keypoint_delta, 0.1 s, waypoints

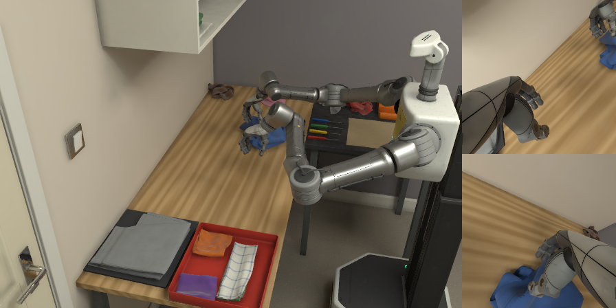R 113 1071 2034, 15 98 -12, -77 19 60, 53, tips 13 17 134, 25 86 135, 6 86 135, -11 87 132. L 99 1002 1641, 0 100 0, 88 0 -48, 43, tips 14 -21 134, 25 -80 135, 6 -80 135, -11 -81 132. Base. Camera 1195, 0 53 85, 100 0 0

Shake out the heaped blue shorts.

R497509497493505513499499499t501503500i500495500m500495500r500495500 L500500501496500501504500496t500500500i500500500m500500500r500500500 B500499500
